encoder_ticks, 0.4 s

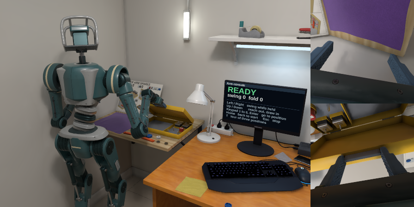R joints -15 23 13 138 9 -75 23, 410 -361 206, 76 -22 -61, 28 96 0, 70. L joints -2 4 -4 129 7 -92 69, 427 197 147, 56 -11 -82, -71 45 -54, 110. Torso joints 469. Base. Camera -1352 -874 813, 91 28 -31, 29 -96 -2
1877,2307,2192,3618,2148,1191,2312,70,2030,2092,2003,3513,2131,997,2833,110,469,0,0,2048

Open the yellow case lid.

2126,2373,2152,3489,2217,1070,2294,65,2031,2091,2003,3511,2131,997,2833,110,468,0,0,2048
